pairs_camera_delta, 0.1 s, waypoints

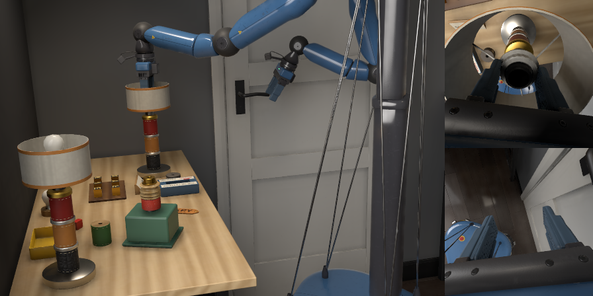R 198 -216 2341, -45 82 35, -11 -44 89, 68. L -271 -193 2114, 4 96 27, 16 -27 95, 51. Base. Camera 659, -4 -96 -26

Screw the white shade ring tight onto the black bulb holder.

R: position x=+0 y=+0 z=+0 rotation rx=-0.1 ry=+0.1 rz=+0.2 grip=+1 | L: position x=+1 y=+1 z=+0 rotation rx=-0.2 ry=-0.1 rz=-0.1 grip=+10 | base forward=+0 left=+0 turn_left=+0.0
